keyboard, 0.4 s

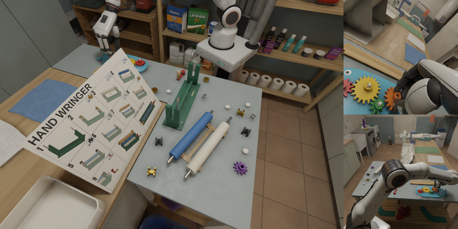R -329 523 822, 0 100 -2, -54 -1 -84, 10, tips 21 51 176, 34 85 178, 9 78 178, -15 61 79, -31 60 72. Base. Camera 593, 0 81 59, 100 0 0

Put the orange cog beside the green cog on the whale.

> f9 x10
